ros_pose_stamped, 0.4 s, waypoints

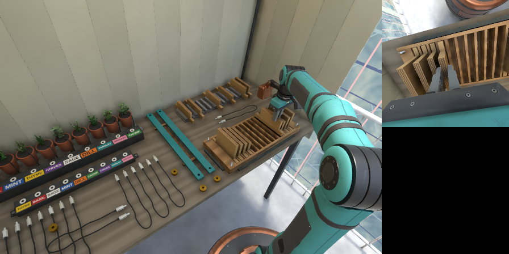R 548 -274 109, 0 0 -100, -23 97 0, 13. Base. Camera -26 397 805, 66 -27 -70, -36 -93 3
pose: {position: {x: 0.5477, y: -0.2738, z: 0.1088}, orientation: {x: 0.116, y: -0.993, z: 0.001, w: 0.001}}
gripper: {position: 0.0133}
base: {forward: 0.0000, left: 0.0000, turn_left: 0.000}

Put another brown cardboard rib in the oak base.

pose: {position: {x: 0.5481, y: -0.2740, z: 0.0853}, orientation: {x: 0.116, y: -0.993, z: 0.002, w: 0.000}}
gripper: {position: 0.0113}
base: {forward: -0.0004, left: -0.0007, turn_left: 0.000}
